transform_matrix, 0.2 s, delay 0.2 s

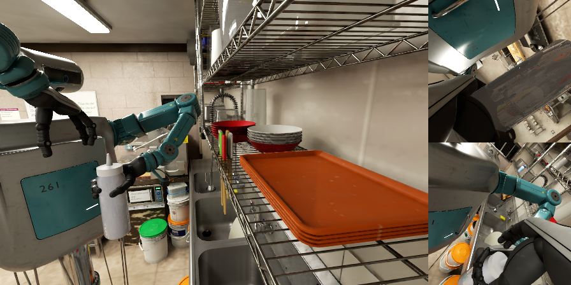R 282 -20 1667, 1 2 -100, -40 92 2, 83, tips 15 -2 124, 21 96 125, 4 96 125. L 328 20 1537, 55 -82 -17, 83 56 -1, 25, tips 15 -23 122, 21 -68 123, 4 -56 123. Camera 831 -160 1769, -60 76 -23, 79 62 -3
right matrix: -0.918 -0.397 0.006 0.282 -0.397 0.918 0.020 -0.020 -0.013 0.016 -1.000 1.667; gripper: 0.083; thumb: 0.015 -0.002 0.124; index: 0.021 0.096 0.125; middle: 0.004 0.096 0.125
left matrix: -0.100 0.831 0.548 0.328 0.139 0.557 -0.819 0.020 -0.985 -0.006 -0.171 1.537; gripper: 0.025; thumb: 0.015 -0.023 0.122; index: 0.021 -0.068 0.123; middle: 0.004 -0.056 0.123

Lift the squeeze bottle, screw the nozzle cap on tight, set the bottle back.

right matrix: -0.918 -0.397 0.006 0.282 -0.397 0.918 0.019 -0.019 -0.013 0.015 -1.000 1.666; thumb: 0.016 -0.002 0.124
left matrix: -0.146 0.710 0.689 0.377 0.119 0.704 -0.700 0.084 -0.982 -0.020 -0.187 1.568; gripper: 0.010; thumb: 0.018 -0.051 0.113; index: 0.021 -0.052 0.119; middle: 0.004 -0.055 0.122
